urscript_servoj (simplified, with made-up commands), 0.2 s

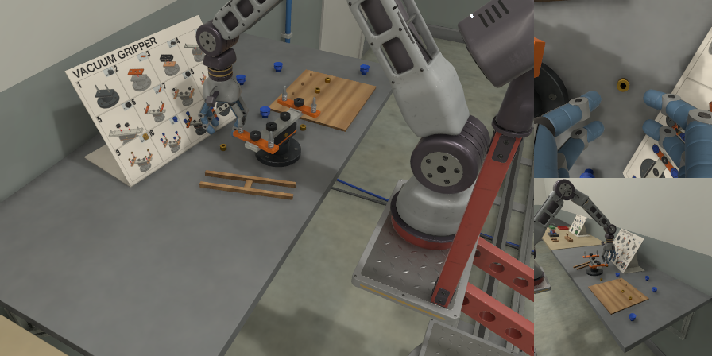R joints 4 32 102 0 47 -19, 849 -36 61, 0 0 -100, 97 26 0, 44, tips 19 -30 147, 18 30 147, -18 30 147, -18 -30 146. Torso joints 379. Base. Camera 270 809 750, 36 -67 -65, -88 -47 0
servoj([0.0635, 0.5507, 1.7731, -0.0020, 0.8193, -0.3244])
rq_move(166)
set_thumb([0.019, -0.030, 0.147])
set_index([0.018, 0.030, 0.147])
set_middle([-0.018, 0.030, 0.147])
set_ring([-0.018, -0.030, 0.146])
set_torso([0.379])
set_base([0.000, 0.000, 0.0000])

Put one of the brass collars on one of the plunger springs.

servoj([0.0625, 0.5764, 1.7862, -0.0020, 0.7814, -0.3234])
rq_move(185)
set_thumb([0.019, -0.026, 0.147])
set_index([0.018, 0.025, 0.147])
set_middle([-0.018, 0.025, 0.147])
set_ring([-0.018, -0.025, 0.146])
set_base([0.000, 0.000, -0.0001])
